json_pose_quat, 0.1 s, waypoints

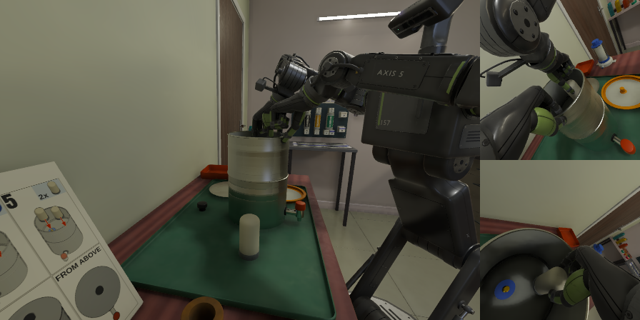R 487 -168 256, 0 0 -100, 31 -95 0, 29, tips 14 16 125, 15 75 125, 7 45 64, -10 42 57, -22 41 52. L 478 -41 280, 10 -24 -97, -37 89 -26, 0, tips 16 -43 123, 16 -54 125, 6 -45 62, -10 -43 56, -22 -42 51. Base. Camera 766 503 359, -28 -93 -23, -96 28 1
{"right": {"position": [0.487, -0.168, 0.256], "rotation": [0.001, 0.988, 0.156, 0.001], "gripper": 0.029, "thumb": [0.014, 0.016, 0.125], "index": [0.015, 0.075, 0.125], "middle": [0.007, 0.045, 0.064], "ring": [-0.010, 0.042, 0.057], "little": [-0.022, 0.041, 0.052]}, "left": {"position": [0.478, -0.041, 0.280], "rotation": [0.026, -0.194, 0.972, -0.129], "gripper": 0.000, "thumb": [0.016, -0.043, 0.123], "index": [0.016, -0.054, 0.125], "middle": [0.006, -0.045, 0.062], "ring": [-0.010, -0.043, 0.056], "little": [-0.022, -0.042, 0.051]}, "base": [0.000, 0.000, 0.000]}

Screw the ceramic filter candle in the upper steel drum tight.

{"right": {"rotation": [0.001, 0.986, 0.164, 0.001], "gripper": 0.036, "thumb": [0.014, 0.010, 0.125], "index": [0.015, 0.080, 0.126], "middle": [0.007, 0.045, 0.063], "ring": [-0.010, 0.042, 0.056], "little": [-0.022, 0.041, 0.051]}, "left": {"position": [0.479, -0.040, 0.279], "rotation": [0.025, -0.189, 0.974, -0.123], "thumb": [0.021, -0.071, 0.108], "index": [0.024, -0.021, 0.105], "ring": [-0.010, -0.044, 0.056], "little": [-0.021, -0.041, 0.051]}}
